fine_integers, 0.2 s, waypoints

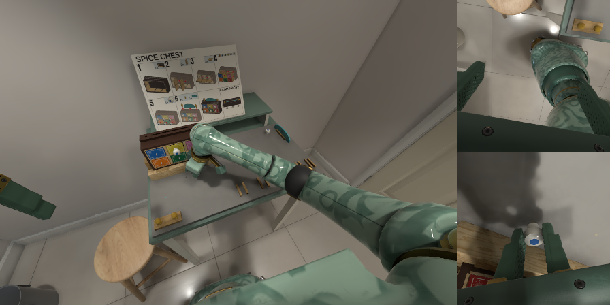R 514 4 850, 17 23 -96, -78 63 1, 21. L 307 275 1125, 0 0 -100, 0 -100 0, 110. Base. Head -16 48. Camera 153 -21 1345, 64 -18 -74, -27 -96 0
51390,426,85015,-12333,26005,1898,2143,30723,27491,112515,31396,48,-11,11000,0,0,0,-2740,8397

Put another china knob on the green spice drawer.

51042,-75,87247,-12430,25844,1765,0,30700,27469,112531,31399,48,4,11000,-1,14,1,-2712,8404
